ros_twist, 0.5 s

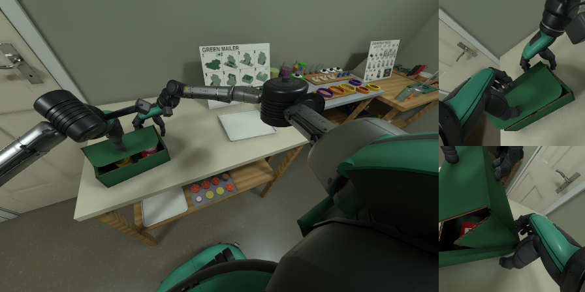R 629 -41 56, 1 15 -99, 45 88 14, 74, tips 15 3 124, 19 94 124, 4 90 125, -13 91 121, -28 92 108. L 526 45 149, 13 1 -99, -99 -3 -13, 50, tips 14 -15 124, 21 -79 125, 4 -81 125, -12 -78 122, -28 -79 109. Base. Head -30 42. Camera 129 -42 485, 55 -37 -75, -50 -87 7

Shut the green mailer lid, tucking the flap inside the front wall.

right_twist: {linear: {x: -0.002, y: 0.000, z: -0.001}, angular: {x: 0.00, y: 0.00, z: 0.00}}
right_gripper: {position: 0.070}
right_thumb: {thumb_x: 0.000, thumb_y: 0.000, thumb_z: 0.000}
right_index: {index_x: 0.002, index_y: -0.007, index_z: 0.000}
right_middle: {middle_x: 0.000, middle_y: 0.000, middle_z: 0.000}
right_ring: {ring_x: 0.000, ring_y: 0.000, ring_z: 0.000}
right_little: {little_x: 0.000, little_y: 0.000, little_z: 0.000}
left_twist: {linear: {x: -0.002, y: -0.001, z: -0.024}, angular: {x: 0.01, y: -0.56, z: -0.02}}
left_gripper: {position: 0.027}
left_thumb: {thumb_x: 0.001, thumb_y: -0.009, thumb_z: -0.001}
left_index: {index_x: 0.000, index_y: 0.008, index_z: 0.000}
left_middle: {middle_x: 0.000, middle_y: 0.010, middle_z: 0.000}
left_ring: {ring_x: 0.000, ring_y: 0.010, ring_z: 0.000}
left_little: {little_x: 0.000, little_y: 0.007, little_z: 0.000}
cmd_vel: {linear: {x: 0.000, y: 0.000}, angular: {z: 0.000}}
head: {pan: 0.00, tilt: 0.00}
